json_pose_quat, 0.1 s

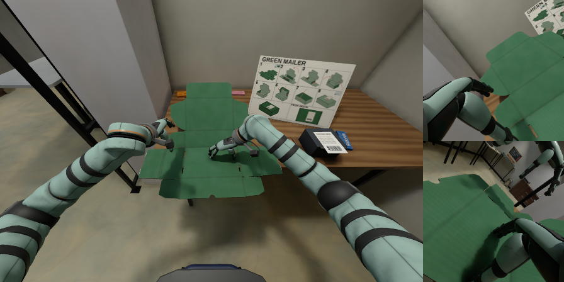R 553 -48 793, 1 3 -100, 9 100 3, 81, tips 12 -10 103, 18 88 105, 3 90 106. L 558 144 913, 29 -22 -93, -96 -9 -27, 81, tips 13 10 103, 18 -89 104, 4 -89 105. Base. Head 0 34. Camera 200 0 1278, 68 0 -74, 0 -100 0
{"right": {"position": [0.553, -0.048, 0.793], "rotation": [0.005, 0.046, 0.999, 0.013], "gripper": 0.081, "thumb": [0.012, -0.010, 0.103], "index": [0.018, 0.088, 0.105], "middle": [0.003, 0.090, 0.106]}, "left": {"position": [0.558, 0.144, 0.913], "rotation": [0.018, -0.714, 0.675, -0.184], "gripper": 0.081, "thumb": [0.013, 0.010, 0.103], "index": [0.018, -0.089, 0.104], "middle": [0.004, -0.089, 0.105]}, "base": [0.000, 0.000, 0.000], "head": [-0.002, 0.595]}

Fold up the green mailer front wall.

{"right": {"position": [0.551, -0.048, 0.786], "rotation": [0.000, 0.041, 0.999, 0.000], "thumb": [0.013, -0.011, 0.102], "index": [0.018, 0.089, 0.105], "middle": [0.006, 0.088, 0.107]}, "left": {"position": [0.519, 0.139, 0.883], "rotation": [0.058, -0.715, 0.670, -0.189], "index": [0.018, -0.089, 0.105], "middle": [0.004, -0.090, 0.105]}}
